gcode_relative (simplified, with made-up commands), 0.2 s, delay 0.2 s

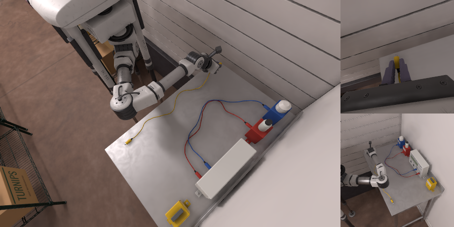R 596 309 62, 11 73 -67, 99 -14 0, 13. Base. Camera 920 -255 803, -37 23 -90, 69 72 -10

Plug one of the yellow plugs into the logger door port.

G91 G1 X23.8 Y-28.6 Z10.2 A-0.1 B-0.2 C-8.0 S0.0
